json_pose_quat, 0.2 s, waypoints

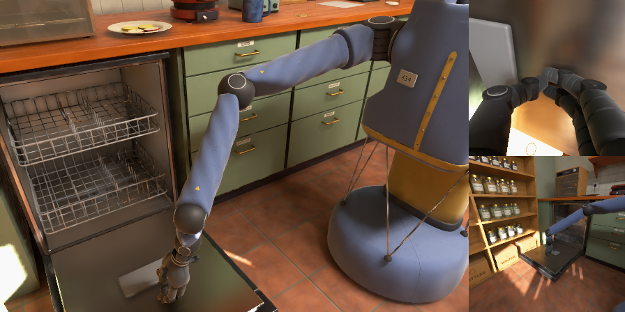R 979 -195 213, 25 -25 -94, -2 97 -26, 0, tips 0 -9 176, 15 2 175, -15 4 177. Camera 1193 523 1171, -47 -71 -52, -83 55 1
{"arm": {"position": [0.979, -0.195, 0.213], "rotation": [0.123, -0.027, 0.984, -0.129], "gripper": 0.000, "thumb": [0.000, -0.009, 0.176], "index": [0.015, 0.002, 0.175], "middle": [-0.015, 0.004, 0.177]}}

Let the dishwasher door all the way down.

{"arm": {"position": [0.979, -0.201, 0.190], "rotation": [0.124, -0.027, 0.983, -0.134], "gripper": 0.001, "thumb": [0.000, -0.008, 0.175], "index": [0.015, 0.005, 0.177]}}
